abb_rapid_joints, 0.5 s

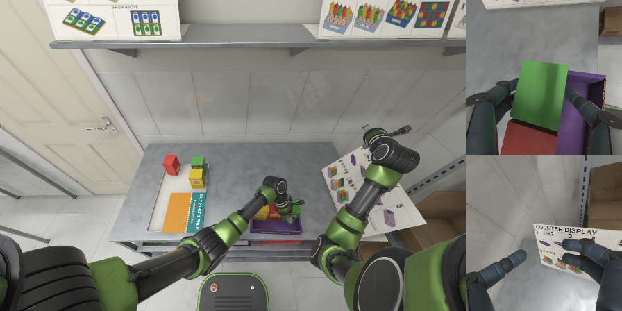R joints 35 17 124 18 -70 116, 565 -569 1266, 44 -67 -60, -90 -36 -26, 48, tips 0 -33 130, 12 32 131, -12 33 131. L joints -46 25 67 37 -92 38, 437 -281 936, 23 -48 -85, -97 -7 -23, 67, tips 0 42 145, 12 -42 147, -12 -41 147. Torso joints 747. Base. Head 0 50. Camera 111 -3 1748, 64 0 -77, 0 -100 0
T_ROB_R: MoveAbsJ [34.7,16.9,124.1,18.0,-69.8,115.7], vmax, fine, tool0;
T_ROB_R: g_MoveTo 48.2;
T_ROB_R: Set_thumb [0.0,-33.0,129.8];
T_ROB_R: Set_index [11.5,32.0,130.7];
T_ROB_R: Set_middle [-11.5,32.6,130.7];
T_ROB_L: MoveAbsJ [-46.3,25.2,67.0,37.3,-92.3,38.0], vmax, fine, tool0;
T_ROB_L: g_MoveTo 66.8;
T_ROB_L: Set_thumb [0.0,42.4,145.1];
T_ROB_L: Set_index [11.5,-41.5,146.8];
T_ROB_L: Set_middle [-11.5,-41.4,146.6];
Set_torso [747.4];
Set_base [0.0,0.0,0.0];
Set_head [0.0,50.4];

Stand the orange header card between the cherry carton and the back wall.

T_ROB_R: Set_thumb [0.0,-33.7,129.4];
T_ROB_R: Set_index [11.5,32.0,130.6];
T_ROB_R: Set_middle [-11.5,32.3,130.6];
T_ROB_L: MoveAbsJ [-46.3,25.2,74.6,37.8,-98.3,42.6], vmax, fine, tool0;
T_ROB_L: g_MoveTo 72.5;
T_ROB_L: Set_thumb [0.0,45.3,145.1];
T_ROB_L: Set_index [11.5,-44.5,146.7];
T_ROB_L: Set_middle [-11.5,-44.3,146.5];
